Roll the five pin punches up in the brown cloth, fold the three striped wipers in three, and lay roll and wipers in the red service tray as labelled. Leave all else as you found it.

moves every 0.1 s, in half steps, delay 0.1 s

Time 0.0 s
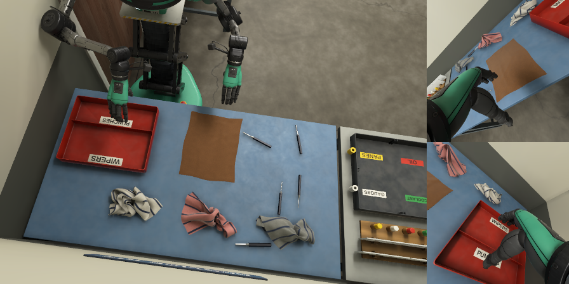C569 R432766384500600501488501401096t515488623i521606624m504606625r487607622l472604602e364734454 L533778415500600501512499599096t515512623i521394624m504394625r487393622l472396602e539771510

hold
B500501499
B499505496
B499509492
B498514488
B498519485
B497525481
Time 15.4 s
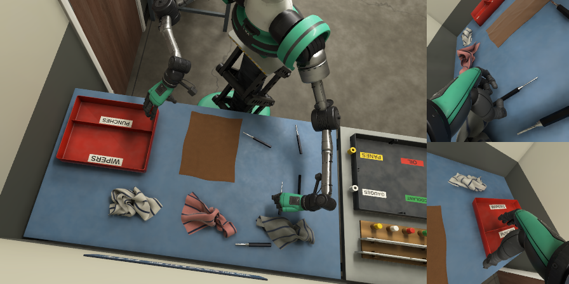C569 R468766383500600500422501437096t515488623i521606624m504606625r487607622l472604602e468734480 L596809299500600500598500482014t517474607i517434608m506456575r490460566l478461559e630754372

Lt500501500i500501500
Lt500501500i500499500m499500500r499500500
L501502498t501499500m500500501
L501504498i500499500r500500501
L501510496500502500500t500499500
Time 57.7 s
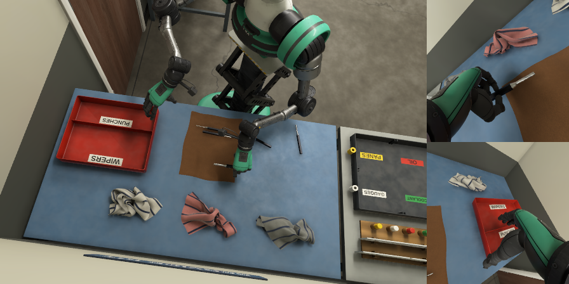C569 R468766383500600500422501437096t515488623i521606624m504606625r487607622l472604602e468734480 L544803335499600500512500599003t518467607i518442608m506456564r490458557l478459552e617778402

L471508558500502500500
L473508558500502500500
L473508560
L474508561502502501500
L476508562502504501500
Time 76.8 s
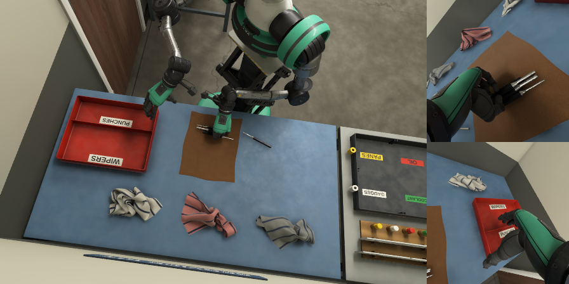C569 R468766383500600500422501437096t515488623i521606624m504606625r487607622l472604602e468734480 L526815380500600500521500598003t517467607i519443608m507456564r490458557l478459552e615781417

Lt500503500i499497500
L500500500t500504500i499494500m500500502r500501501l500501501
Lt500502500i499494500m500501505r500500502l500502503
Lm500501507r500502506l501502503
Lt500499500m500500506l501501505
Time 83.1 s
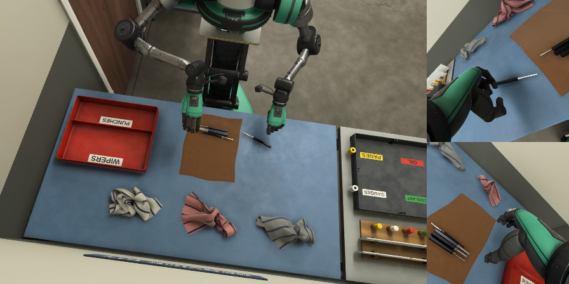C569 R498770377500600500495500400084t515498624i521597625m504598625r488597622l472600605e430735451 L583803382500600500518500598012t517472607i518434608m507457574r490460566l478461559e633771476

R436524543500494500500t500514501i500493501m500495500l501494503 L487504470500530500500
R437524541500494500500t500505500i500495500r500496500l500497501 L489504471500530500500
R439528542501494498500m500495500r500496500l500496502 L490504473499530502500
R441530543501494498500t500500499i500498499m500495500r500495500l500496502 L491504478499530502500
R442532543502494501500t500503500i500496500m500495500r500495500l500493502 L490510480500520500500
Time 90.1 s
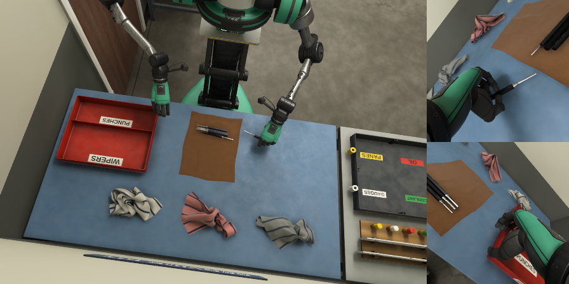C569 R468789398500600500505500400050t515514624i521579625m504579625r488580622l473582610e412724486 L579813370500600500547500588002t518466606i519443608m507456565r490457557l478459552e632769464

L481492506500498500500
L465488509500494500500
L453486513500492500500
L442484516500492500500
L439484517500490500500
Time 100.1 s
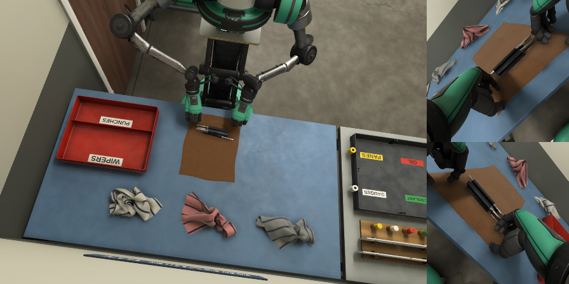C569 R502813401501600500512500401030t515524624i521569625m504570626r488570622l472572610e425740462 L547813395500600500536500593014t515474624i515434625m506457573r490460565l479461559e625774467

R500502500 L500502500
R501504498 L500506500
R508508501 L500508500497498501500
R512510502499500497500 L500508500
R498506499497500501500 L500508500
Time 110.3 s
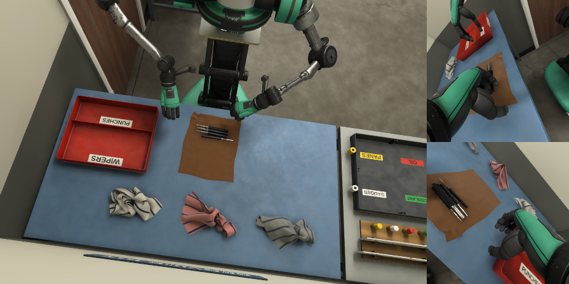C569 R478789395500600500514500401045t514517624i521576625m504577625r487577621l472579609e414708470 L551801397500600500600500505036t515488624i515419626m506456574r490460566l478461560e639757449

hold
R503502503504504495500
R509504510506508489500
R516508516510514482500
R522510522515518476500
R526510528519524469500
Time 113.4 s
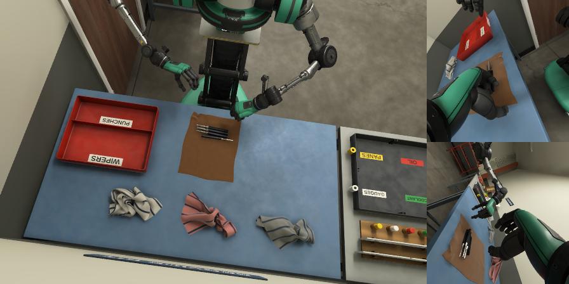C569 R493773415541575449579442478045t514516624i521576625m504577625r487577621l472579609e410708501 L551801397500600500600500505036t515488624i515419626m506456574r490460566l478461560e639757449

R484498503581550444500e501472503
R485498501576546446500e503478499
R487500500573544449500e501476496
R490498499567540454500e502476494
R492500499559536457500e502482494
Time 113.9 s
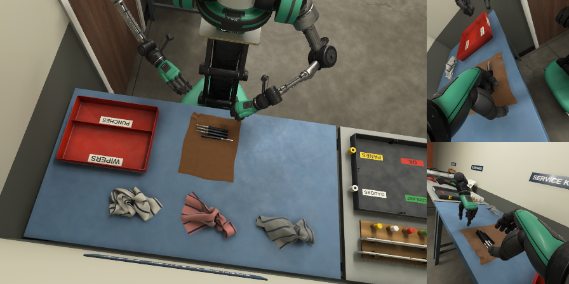C569 R490773417563575482530455416045t514516624i521576625m504577625r487577621l472579609e410701500 L551801397500600500600500505036t515488624i515419626m506456574r490460566l478461560e639757449

R492502499554534462500e503484492
R492500497549532464500e501480492
R494502498543528468500e501486492
R494502498535524474500
R496502499529520478500
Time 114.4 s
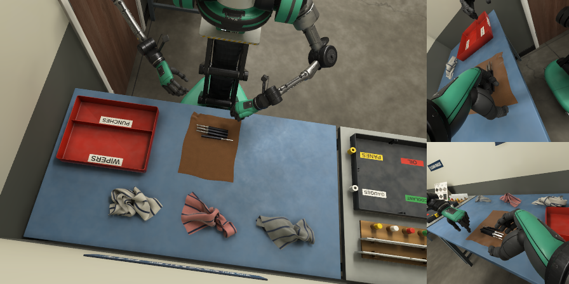C569 R489773417581559491496491400045t514516624i521576625m504577625r487577621l472579609e411698499 L551801397500600500600500505036t515488624i515419626m506456574r490460566l478461560e639757449

R498500499523514483500e502492494
R498502499517510489500
R498502499511506493500
hold
hold
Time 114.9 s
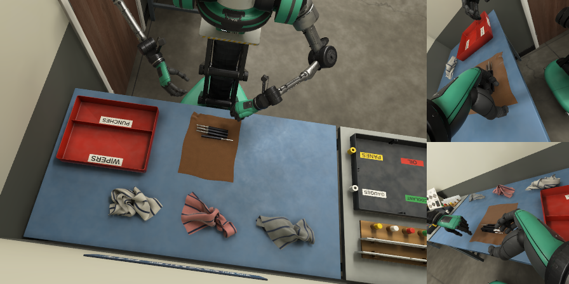C569 R489773417585552492487506401045t514516624i521576625m504577625r487577621l472579609e411697498 L551801397500600500600500505036t515488624i515419626m506456574r490460566l478461560e639757449

hold
hold
R501502498499500504500
R502508494497496509500
R503516491492492516500
R503526484490488524500
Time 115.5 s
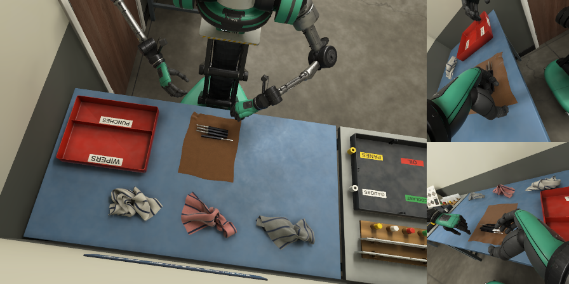C569 R489775416582557493490502401045t514516624i521576625m504577625r487577621l472579609e410700498 L551801397500600500600500505036t515488624i515419626m506456574r490460566l478461560e639757449

R502532477486482533500
R501536473484478539500
R502540471483474543500
R502540469484468547500
R502538469483464549500
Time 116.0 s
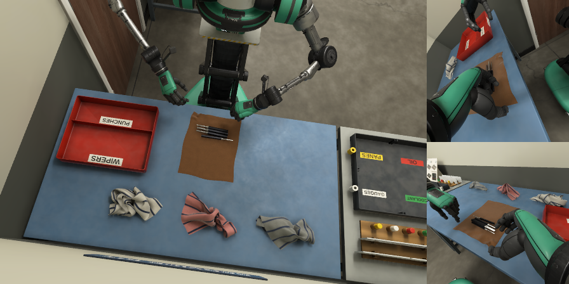C569 R489785410563578497509489401045t514516624i521576625m504577625r487577621l472579609e410715498 L551801397500600500600500505036t515488624i515419626m506456574r490460566l478461560e639757449

R502536471483460549500e524602485
R505534474485454548500e532604481
R507528479486450546500e542604477
R510522482488448540500e550598473
R512518489490446535500e555590470
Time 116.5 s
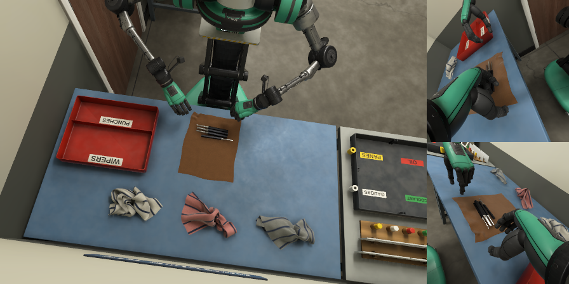C569 R489794404526597502552488415045t514516624i521576625m504577625r487577621l472579609e417741494 L551801397500600500600500505036t515488624i515419626m506456574r490460566l478461560e639757449

R515510495492444529500e558578467
R518506498494446523500e558568467
R517502500494450517500e556558467
R518502502495454513500e552548472
R516498503495460509500e545536475
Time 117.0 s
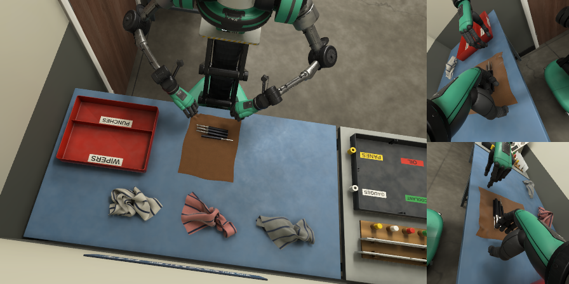C569 R492796402503600502588498452045t514516624i521576625m504577625r487577621l472579609e434764485 L551801397500600500600500505036t515488624i515419626m506456574r490460566l478461560e639757449

R514494503496468505500e534524480
R508498503499480504500e524516487
R504498501499490502500e513508494
hold
hold
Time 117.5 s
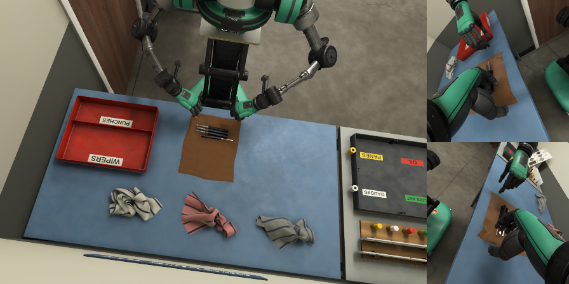C569 R494796403500600500595500468045t514516624i521576625m504577625r487577621l472579609e440767482 L551801397500600500600500505036t515488624i515419626m506456574r490460566l478461560e639757449

R506504502 L499500502
R515508501500498500500i500501500m500501500 L497502503500502500500t500499500i499501500
R527516501501496498500 L492506504501504503500
R534524501499494497500r500501500l500501500 L490510505501506503500
R535530502499494497500 L490516505499508502500t501494500i501504500m500500499r500500499l501500499
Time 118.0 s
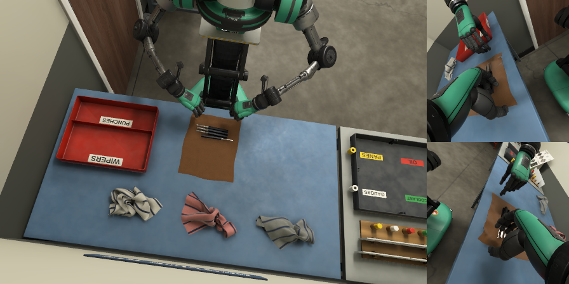C569 R498798403501600500595499469046t514516624i521577625m504577625r487577621l472579609e441768481 L550802398499600500600501503035t515487624i514419626m506456574r490460566l478461560e638758449

R533534503499494497500 L490520505499508502500t500499500i501500500m500501500r500499500
R525536502499494497500 L490524503501506503500i500501500m500501500r500500501
R518538502 L493528502501506503500t500501500i500499500m500500501r500500501
R515540501500498500500 L496534501m500499500l500500501
R511540500 L496538501
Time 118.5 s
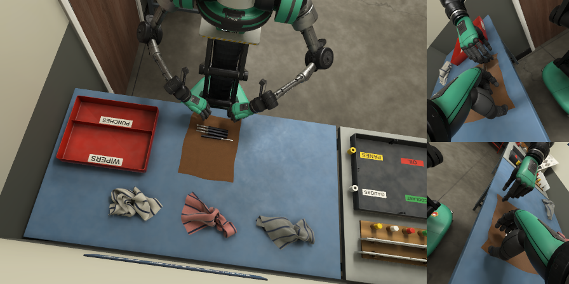C569 R505808404502600500596498474046t514516624i521577625m504578625r487578621l472580609e445771481 L548808398497600501600503497032t515486624i515421626m506457575r490460566l479461559e636760449

R504532499 L497532501
R502522501 L500522500
L500510500
hold
R500500500
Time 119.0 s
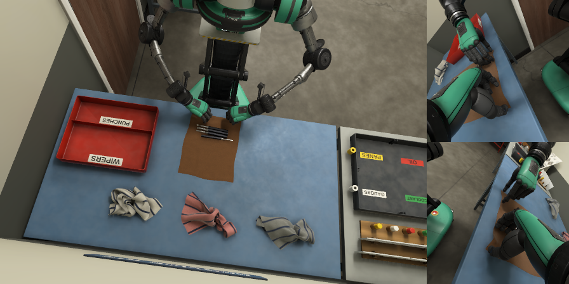C569 R506814404502600500597498474046t514516624i521577625m504578625r487578621l472580609e447772482 L548814399497600501600503497033t515486624i515420626m506456574r490460567l479461560e634762450

R500500500
hold
R500504500t501499500 L500504500
R500508500499500497500 L501508498498500499500
R500510500 L501508498
L498508499
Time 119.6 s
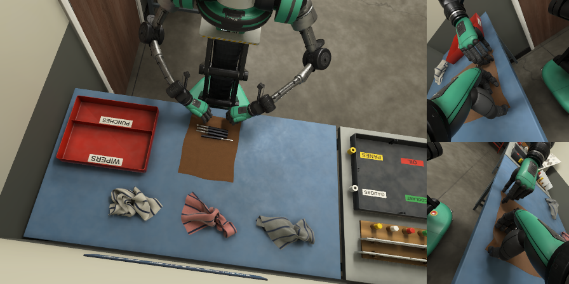C569 R506814403503600499597497474047t515515624i521577625m504578625r487578621l472580609e447772482 L548815398498600500600502497032t515485624i515420626m506456574r490460567l479461560e634762450

R499508502 L498508499
hold
R498506499
Rt501500500 L500506500
Lt499500500
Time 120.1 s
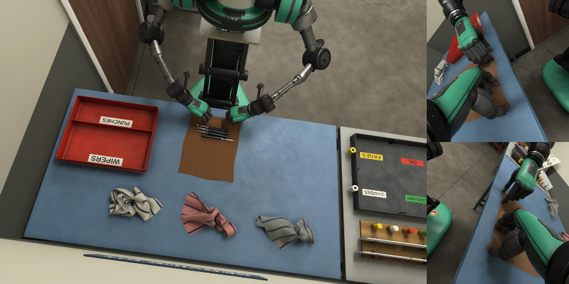C569 R506814403503600499597497474047t515516624i521577625m504578625r487578621l472580609e447772482 L548815398498600500600502497033t515486624i515421626m506456574r490460567l479461560e634762450

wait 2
R500506500t500503500i500498500m500499500r500496500l500496500 Lt500496500i500504499r500500499
R502506501t501511499i500494499m500497499r500494500l500494500 L498504499t501486499i501514498m500500498r500500497l500500498
R504506499t501521496i500489498m500494499 L496506499t501475495i502523495m500500497
Rt503531492i499484497m500491498r500496500l500496500 Lt502468492i503528492m500500497r500500497l501500497
R504504499t502525492i499486497m500491498r500496500l500496500 L496504501t502476493i503521494m500500497r500500497
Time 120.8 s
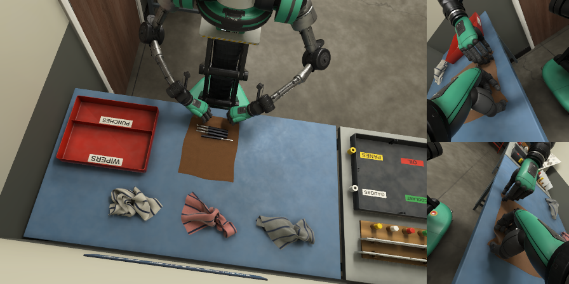C569 R506814403503600499597497474025t516530622i521569624m504573624r487572621l472574609e447772482 L547816398498600500600502497007t516469622i517439622m506456572r490460564l479461558e634762450

R504502499t501512496m500492499r500494500l500494500 L496500501t501492499i501507499m500500497r500500497l501500497
R504502499t500500501i500496500r500493500l500493500 L495502502t500498500i500502500m500500498l500500499
R504504499t499494504i501499501m500497501r500493500l500493500 L496504501t499506502i498494502m500500501r500500501l500500501
R504506499t499492504i501500501r500495500 L496504501t499513504i498488504m500501504r500500502
R503508499t499493503i500502501m500499501r500496500l501496500 L496504499t499515504i498486504l500501503
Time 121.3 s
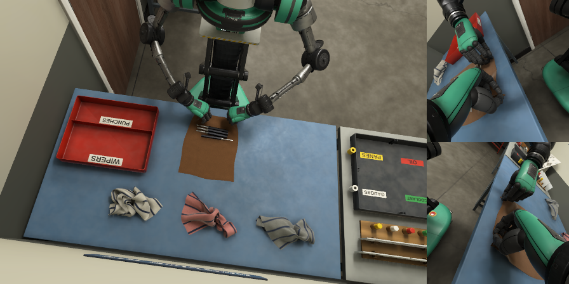C569 R508815403504600499597496474004t516541620i521558623m504563623r487562621l472564609e448772482 L546816399498600500600502497000t516462621i517443623m506456571r490460562l479461557e633763450

R503506499t499495503i500503502r500497500 L496506499t499513504i498490503m500500503r500500502l500500502
R503506499t499495502i500504502m500501502l500498500 L498508499t499511503i498493502m500500502r500500502l500500502
R504508499t500500501i500501501m500500501r500498500l500498500 L498508499t499503502i499497501r500500503
R504508499t500505499i500497500m500497500r500498500l500498500 L498508499t500493499i501507498m500500499r500500501l500500499
R505508498t501513495i500494498m500496499l500498500 L498508499t502482495i503518494m500500497r500499498l500500498
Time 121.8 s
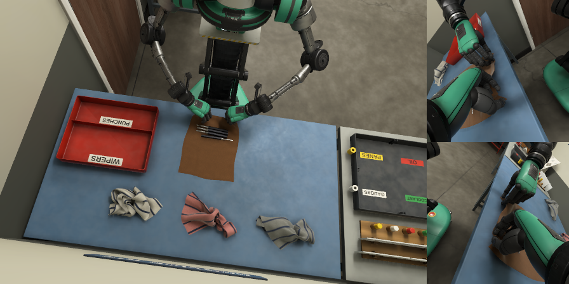C569 R508815403504600499596496474006t516538622i520558624m504561624r487559621l472561609e448773481 L545815399498600500600502497009t515469624i515434626m507457574r490460566l479461559e632763449

R505508498t501514495i500493498m500495499r500498500l500498500 L496508499t503473489i505526489m500500497r500500497l501500497
R503506499t502517492i500491497m500495499r500498500l500498500 L496504501t503477490i504521491m500500497r500500497
R502506501t502518492 L496502501t502483492m500500497r500500497l501499498
R504506501t502520490i499489496m501495498r500498500l500498500 L496502501m500500497r500500497l500500498
R504506499t502520490m501495498 L496504499t505482492i503518492m500500497r500500497l500500498
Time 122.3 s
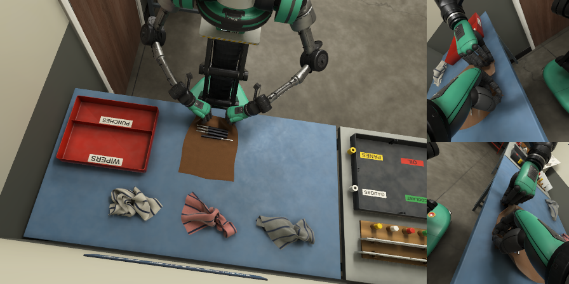C569 R509815402504600499597496474000t517543621i521555623m504557623r487556621l472558609e449773481 L544816399498600500600502497000t513455620i517447622m507457569r490460561l479460555e631763449

R504506499i499488496m500495499r500498500l500498500 L496506499i504518491m500500497r500500497l500500498
R505506498t502520491 L496506499t506481491i504519491m500500497l500499498
Ri500487495m500495498r500498500 L496506501t506480491m500500497r499499498l500499498
Rt503521490m501495498l500499500 Lm500499498
Rt503522490i500486495m501494498r500498500l500498500 L500506500i504519490m500499498r500499499l500499499
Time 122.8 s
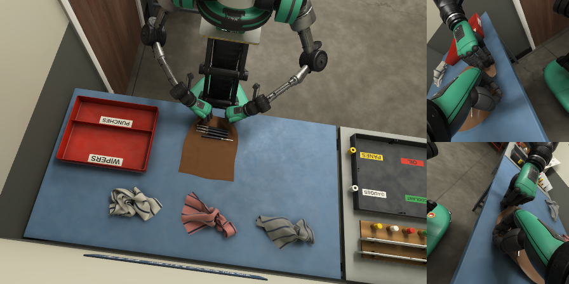C569 R510815402504600499597496474000t516543621i520555624m504555624r487553622l472556609e449773480 L543816399498600499600502497000t511455621i517449622m507456564r490459558l479460552e631764449

Lt507479490r500499499l500499499
Lm500499499
Rt502523489i499485494m500493497r500499500l500499500 Li504520490r500499499
Rr500499500 Lt507479490r500499499
R499506502
Rr500499500l501499500 Lt507478490r499499499
Rt503524488i500484494 Li504520489
hold
Rl500499500 L502506501
R500506500m501494497r500499500 L503504499
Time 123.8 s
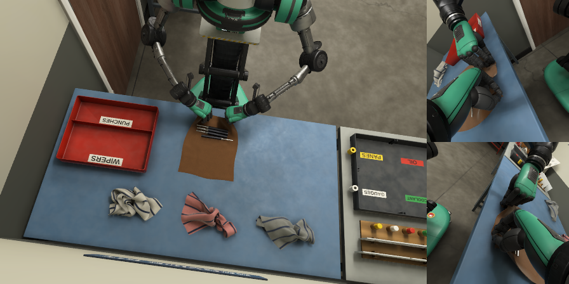C569 R511814402504600499597496474000t517545622i523554625m504553624r487550622l473552609e449773480 L543816399497600499600503497000t511455621i517449623m507455563r489457556l478459551e631764449

R500504500 L504498499
R500500500 L507492498i504521489
R500496500 L507486498t508478489
R498492499 L505482498
R499490497m500493497 L505480498
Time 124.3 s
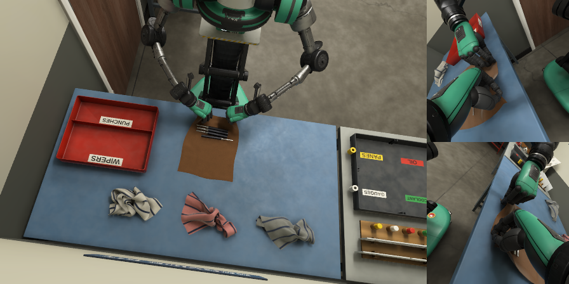C569 R511814402503600499597496474000t517545622i524554625m505553624r487550622l473552609e449773480 L544814398498600500600502497000t511454621i517449623m507455563r489457556l478459551e632763449

R499490497 L507482498
R501492498 L507486498
R500494500t502523488i496484493l500499500 L505490498
R500496500r500499500 L503494499
L500496500
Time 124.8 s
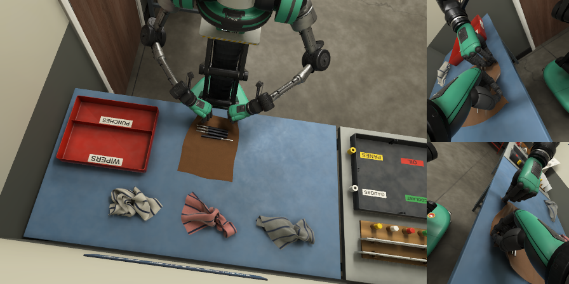C569 R510812402503600499597497474000t517546622i523555625m504553624r487550622l472551609e449773479 L545810398498600500600502497000t511454621i517449623m507455563r489457556l478459551e633762448

hold
Lt505505503i499495502m499502512r501503510l501502509
Lt504503503i499498502
Lt504501503i499499502r500501508
Lt502498501i500502501l500500502
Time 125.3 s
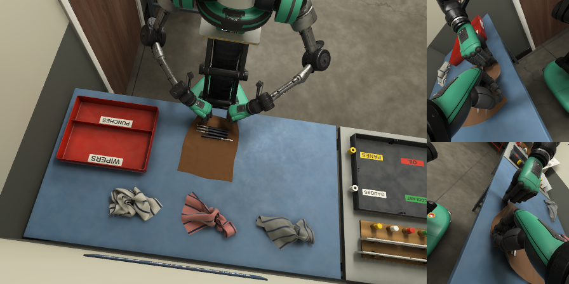C569 R510812401503600499597497474000t516546622i523555626m504553624r487549622l472551609e449773479 L545810398498600500600502497000t513458624i516445626m506457574r490460565l479461559e633761448

Lt502495500i501505500
Li501506499
Lt501495499i501506498
Lt502485494i502516494m500500498r500500499l500500498
Lt504474488i505526488m501500497r500500497
Lt506468483i507532482m501500497l501500497
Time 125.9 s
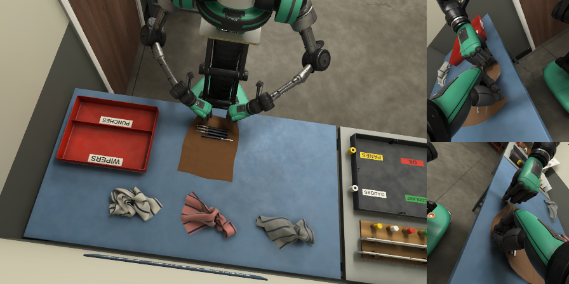C569 R510812401503600499597497474000t516546622i523555626m504553624r487549622l472551609e449773479 L545810398498600500600502497000t513457625i516448626m506457573r490460565l478461559e633761448

Lt506469484m500500497r500500497
Lm500500497r500500497l501499498
Lm500500497r500500497l501499498
Lt509470485i506529484m500500497r500500497l500500498
Lm500500497r500499497l500500498
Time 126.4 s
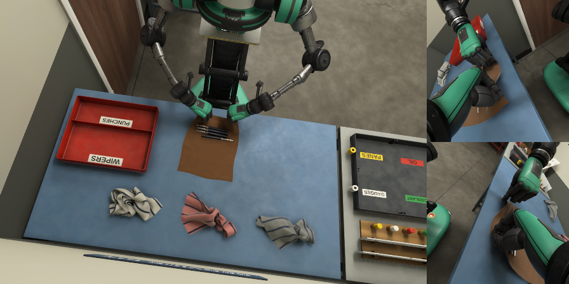C569 R510812401503600499597497474000t516546622i523555626m504553624r487549622l472551609e449773479 L545810398498600500600502497000t509455624i517451625m506457569r490460561l479460555e633761448

L500496500t509473487i505526486m500500499r500500499
L502492501t507486494i502514493m500500502r500500502l501500502
L506482500t507508502i498488503m500500503r500500506l501502503
L509472499t506517503i497482504m500502505r500500505l500501505
L509466499t505515504i496484505m500502505r500500504
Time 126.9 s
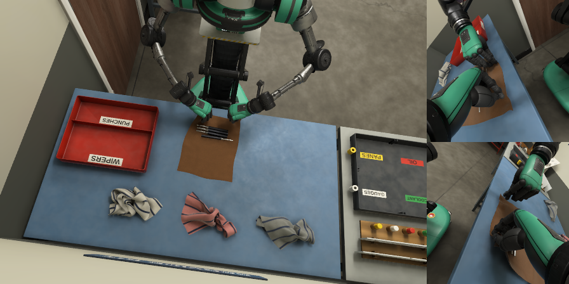C569 R510812401503600499597497474000t516546622i523555626m504553624r487549622l472551609e449773479 L546808398498600500600502497000t509450621i519459621m506456569r490460563l479461556e634761448

L511464500t505519504i497479505m500500505l500500502
L511470500t506513504i497483505
L506478500t506512502i498486502m500499501
L503488499
Lt501503500
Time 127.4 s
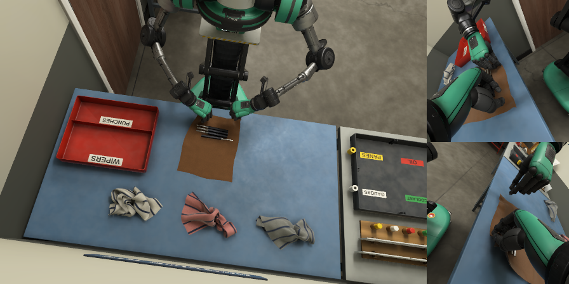C569 R510812401503600499597497474000t516546622i523555626m504553624r487549622l472551609e449773479 L548800397498600500600502497007t514469624i516438625m506457574r490460566l479461559e636758447

L500498500
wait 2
Lt500501500i499497501m500500501
Lt500510502i500488503m499499511r500500503l500500501
Lt500524502i501474502m498491531r499498527l502504512
Lt500532500i504467499m497462546r496473551l499490539
Lt500531496i502475497m498441536r497444549l495457546
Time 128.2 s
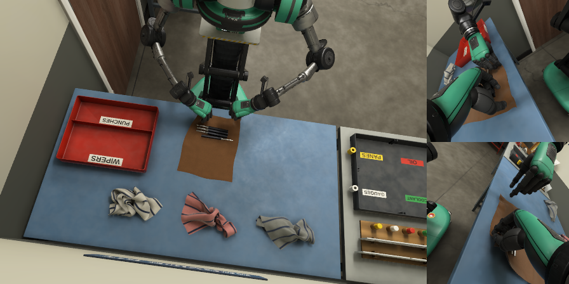C569 R510812401503600499597497474000t516546622i523555626m504553624r487549622l472551609e449773479 L548800397498600500600502497038t515487627i516416628m505453598r490461584l480465568e636758447

Li505484497m500449517r498443526l491434527
Lt500510498i503493498m501474502r501461504l494447503
Lm501491499r501483498l499478495
Lr500492499l500492496
hold
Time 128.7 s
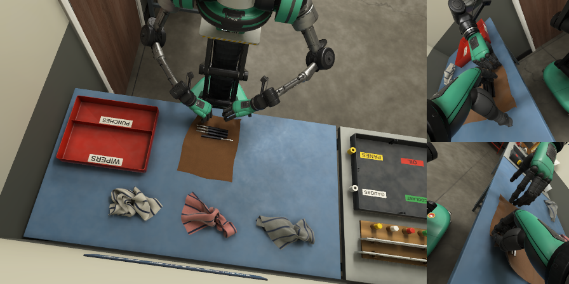C569 R510812401503600499597497474000t516546622i523555626m504553624r487549622l472551609e449773479 L548800397498600500600502497096t515513623i521394624m504395625r488397622l472399604e636758447

hold
L500502500t500498501i500502501m500502500r500502500l500501500
L498504499t500492501i500503501m500503500r500503500l500502501
L494508500i500504501m500506500r500504500l500503501
L490512499t501493501i500507501m500508500r500506500l500503502
